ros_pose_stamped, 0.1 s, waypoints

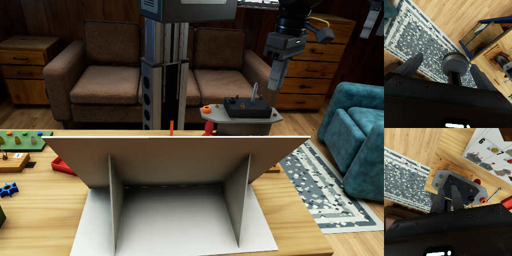R 575 -119 263, 0 0 -100, 14 -99 0, 17. L 608 281 368, 0 0 -100, 0 -100 0, 110. Base. Camera 899 -651 484, -64 55 -54, 60 79 8
right_pose: {position: {x: 0.5746, y: -0.1190, z: 0.2632}, orientation: {x: -0.997, y: -0.072, z: -0.002, w: 0.001}}
right_gripper: {position: 0.0173}
left_pose: {position: {x: 0.6080, y: 0.2807, z: 0.3684}, orientation: {x: 1.000, y: 0.000, z: 0.000, w: 0.000}}
left_gripper: {position: 0.1100}
base: {forward: 0.0000, left: 0.0000, turn_left: 0.000}

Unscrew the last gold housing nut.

right_pose: {position: {x: 0.5670, y: -0.1353, z: 0.2825}, orientation: {x: -0.965, y: 0.264, z: -0.003, w: 0.001}}
left_pose: {position: {x: 0.6078, y: 0.2807, z: 0.3680}, orientation: {x: 1.000, y: 0.000, z: 0.000, w: 0.000}}
base: {forward: -0.0009, left: 0.0000, turn_left: -0.001}
